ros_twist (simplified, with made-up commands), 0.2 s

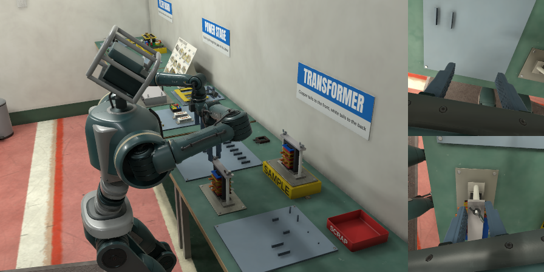R 384 63 957, 0 0 -100, 96 27 0, 30. L 406 296 997, 0 0 -100, 0 -100 0, 67. Base. Camera -149 -1358 1776, 29 85 -43, 94 -34 -4

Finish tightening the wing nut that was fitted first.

right_twist: {linear: {x: 0.002, y: -0.002, z: 0.005}, angular: {x: 0.00, y: 0.00, z: 0.00}}
right_gripper: {position: 0.030}
left_twist: {linear: {x: 0.000, y: 0.000, z: 0.000}, angular: {x: 0.00, y: 0.00, z: 0.00}}
left_gripper: {position: 0.067}
cmd_vel: {linear: {x: 0.000, y: 0.000}, angular: {z: 0.00}}
